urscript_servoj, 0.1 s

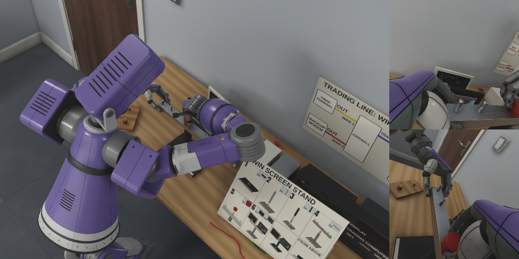R joints 144 53 -128 131 69 -39 44, 429 -104 1015, 0 -1 -100, 74 67 0, 30, tips 17 27 123, 24 72 125, 5 71 125, -10 40 63. L joints 47 45 -32 117 72 -47 46, 463 41 983, -16 -80 -58, -98 20 0, 28, tips 15 -25 124, 21 -68 125, 4 -68 125, -12 -63 121. Torso joints 455. Base. Camera -533 -695 2320, 55 32 -77, 54 -84 3
servoj([2.5071, 0.9315, -2.2281, 2.2806, 1.2027, -0.6851, 0.7759]) # right
rq_move(176) # right
set_thumb([0.017, 0.027, 0.123]) # right
set_index([0.024, 0.072, 0.125]) # right
set_middle([0.005, 0.071, 0.125]) # right
set_ring([-0.010, 0.040, 0.063]) # right
servoj([0.8158, 0.7818, -0.5597, 2.0358, 1.2580, -0.8157, 0.7986]) # left
rq_move(180) # left
set_thumb([0.015, -0.025, 0.124]) # left
set_index([0.021, -0.068, 0.125]) # left
set_middle([0.004, -0.068, 0.125]) # left
set_ring([-0.012, -0.063, 0.121]) # left
set_torso([0.455])
set_base([0.000, 0.000, 0.0000])

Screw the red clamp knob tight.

servoj([2.4221, 0.9113, -2.1348, 2.3396, 1.0117, -0.8947, 1.1658]) # right
rq_move(214) # right
set_thumb([0.018, 0.054, 0.114]) # right
set_index([0.022, 0.055, 0.121]) # right
set_middle([0.006, 0.056, 0.120]) # right
set_ring([-0.010, 0.040, 0.060]) # right
servoj([0.8069, 0.7793, -0.5641, 2.0271, 1.2594, -0.8088, 0.7892]) # left
rq_move(220) # left
set_thumb([0.015, -0.033, 0.122]) # left
set_index([0.021, -0.064, 0.124]) # left
set_middle([0.004, -0.065, 0.124]) # left
set_ring([-0.012, -0.063, 0.122]) # left
set_torso([0.458])
